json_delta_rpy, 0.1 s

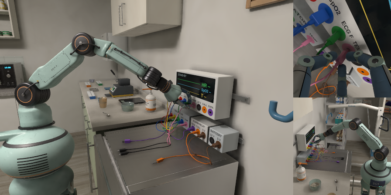R -309 -738 216, -3 -79 -61, -88 -27 40, 20, tips 0 -19 146, 15 8 145, -16 9 146. Base. Camera -1089 -197 483, 90 -36 -24, -37 -93 0

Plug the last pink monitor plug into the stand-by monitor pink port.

{"arm": {"position": {"x": 0.0, "y": 2.8, "z": -0.2}, "rotation": {"roll": -1.6, "pitch": 0.2, "yaw": 0.6}, "grip": 0.15}}
